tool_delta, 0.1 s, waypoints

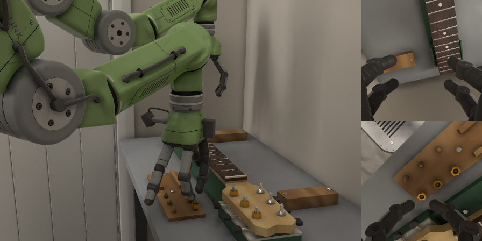R 10 314 739, 0 100 0, 43 0 90, 126, tips 18 -104 128, 18 103 128, -18 18 146, -18 -18 146. L 61 207 1162, 0 100 0, -100 0 3, 66, tips 19 41 146, 18 -41 146, -18 -41 146, -18 41 146. Base. Camera 1222, 0 24 97, 100 0 0

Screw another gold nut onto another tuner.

R498499521t500500500i500500501m500500500r500500500 L500500500500500500501t500500500i500499500m500499500r500501500 B501501500
